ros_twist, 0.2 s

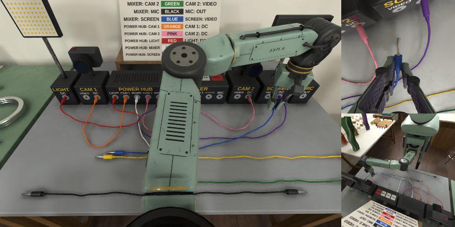R 682 -377 910, 4 -1 -100, -32 -95 0, 12. Base. Head 0 46. Camera 236 0 1322, 70 0 -72, 0 -100 0

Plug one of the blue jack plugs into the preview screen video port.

twist: {linear: {x: 0.076, y: -0.078, z: -0.031}, angular: {x: -0.03, y: -0.01, z: 0.73}}
gripper: {position: 0.000}
cmd_vel: {linear: {x: 0.000, y: 0.000}, angular: {z: 0.00}}
head: {pan: 0.00, tilt: 0.00}
